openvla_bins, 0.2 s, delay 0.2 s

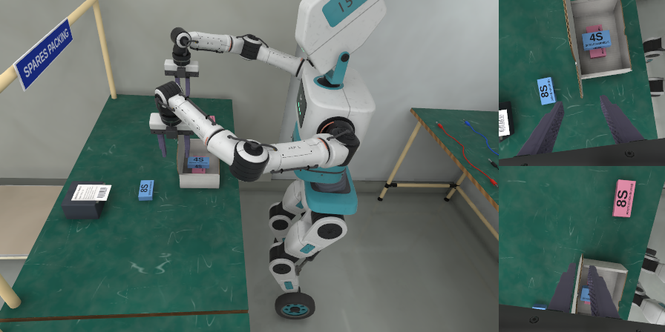R -276 -275 1337, -10 76 65, 99 2 13, 22. L -250 -45 1088, -11 59 80, 99 2 12, 64. Base. Camera 927, 10 -75 -65

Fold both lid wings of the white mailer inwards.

127 135 134 128 129 129 34 126 133 136 128 128 128 53 128 128 128
